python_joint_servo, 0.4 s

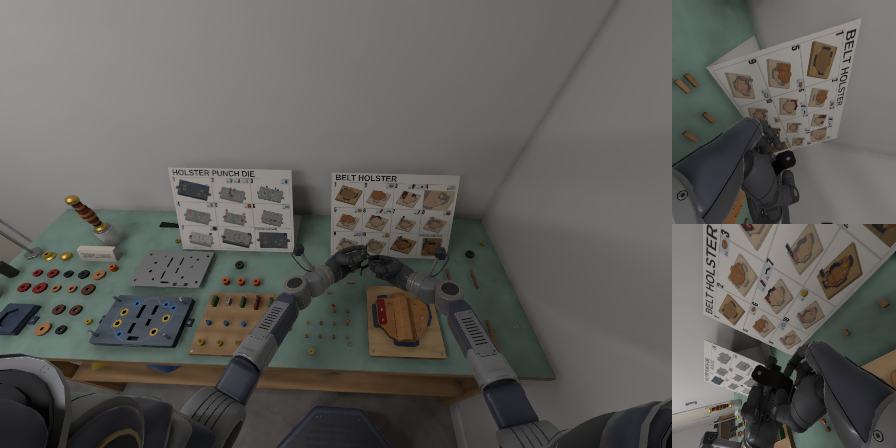R joints 62 20 -75 69 100 -43 30, 529 -66 145, 13 99 8, 79 -5 -60, 11, tips 17 29 106, 18 64 108, 6 45 65, -10 42 58, -22 41 53. L joints 0 12 -20 62 108 -30 23, 551 -67 172, 22 -93 30, -79 1 61, 20, tips 17 -22 107, 17 -71 108, 7 -43 73, -10 -40 62, -22 -39 58. Torso joints 728. Base. Head 3 48. Camera 112 3 768, 67 4 -74, 5 -100 0
right.servo_j([1.076, 0.351, -1.314, 1.203, 1.749, -0.756, 0.529])
right.gripper.move(0.011)
right.move_thumb(0.017, 0.029, 0.106)
right.move_index(0.018, 0.064, 0.108)
right.move_middle(0.006, 0.045, 0.065)
right.move_ring(-0.010, 0.042, 0.058)
right.move_little(-0.022, 0.041, 0.053)
left.servo_j([-0.005, 0.217, -0.355, 1.089, 1.885, -0.528, 0.395])
left.gripper.move(0.020)
left.move_thumb(0.017, -0.022, 0.107)
left.move_index(0.017, -0.071, 0.108)
left.move_middle(0.007, -0.043, 0.073)
left.move_ring(-0.010, -0.040, 0.062)
left.move_little(-0.022, -0.039, 0.058)
torso.move(0.728)
base.move(0.000, 0.000, 0.000)
head.move(0.052, 0.838)

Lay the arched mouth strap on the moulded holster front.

right.gripper.move(0.000)
right.move_thumb(0.018, 0.031, 0.105)
right.move_index(0.019, 0.059, 0.106)
right.move_ring(-0.010, 0.042, 0.059)
right.move_little(-0.021, 0.041, 0.053)
left.servo_j([0.162, 0.187, -0.344, 1.171, 1.611, -0.712, 0.486])
left.move_ring(-0.010, -0.040, 0.066)
left.move_little(-0.021, -0.039, 0.059)
head.move(0.054, 0.838)
